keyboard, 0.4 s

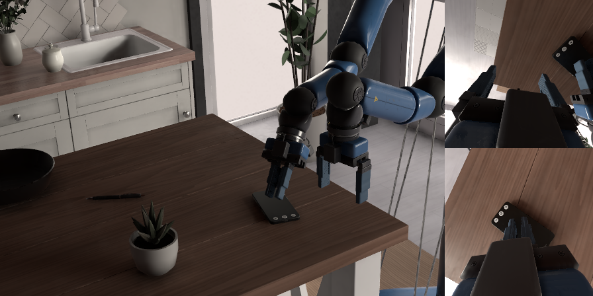R 80 813 1511, -32 77 -56, -87 0 49, 14. L 219 752 1403, 0 100 0, -66 0 75, 94. Camera 854, -2 42 91, 100 5 0

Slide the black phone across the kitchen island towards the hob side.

R> a1 f3 s1
